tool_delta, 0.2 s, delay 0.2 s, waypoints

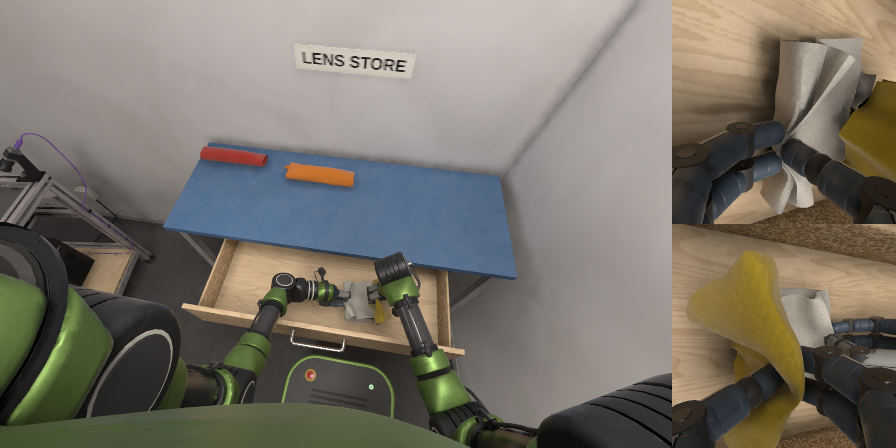R 127 886 260, -35 94 -2, -94 -35 -4, 0, tips 0 -7 142, 12 9 144, -12 9 145. L 25 973 278, 56 83 2, 82 -56 4, 0, tips 0 6 141, 12 -8 145, -12 -8 145. Base. Camera 1670, 0 86 51, 100 0 0

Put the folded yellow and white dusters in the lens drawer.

R499507502500500500500t500510495i500490496m500490496 L501493500499501500500t500490495i500509496m500509496 B500501500
